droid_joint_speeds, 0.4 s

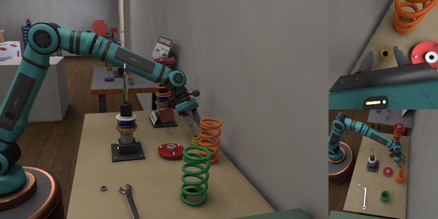R joints 23 22 91 -30 44 -122, 844 -423 88, 25 -49 -84, -89 -45 0, 56. Camera 193 -1257 529, 47 82 -33, 87 -49 3

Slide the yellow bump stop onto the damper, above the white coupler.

[0.00, 0.04, 0.06, -0.05, -0.09, 0.07, 0.49]
